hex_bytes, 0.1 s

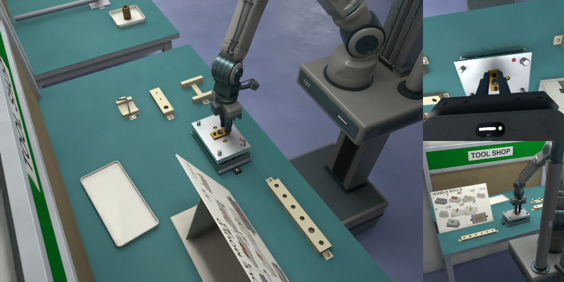R 37 849 815, 0 100 0, 43 0 -90, 19. Base. Camera 943, -1 75 66, 100 1 0

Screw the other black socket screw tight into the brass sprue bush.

800800800800800800D4E800800800
